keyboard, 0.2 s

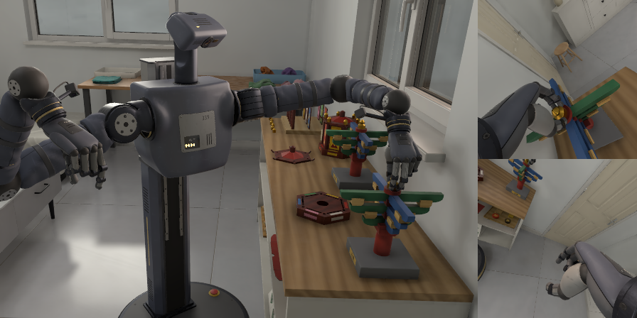R -309 362 816, 0 100 -1, 94 0 -34, 29, tips 15 16 125, 15 77 126, 7 43 74, -10 40 66, -22 39 59. L 426 443 1037, 1 100 0, 1 0 100, 22, tips 17 -27 124, 24 -64 125, 6 -65 125, -10 -42 56, -22 -42 51. Base. Camera 694, 1 35 94, 100 -3 0

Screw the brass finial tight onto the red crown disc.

L> f1 e21 x15
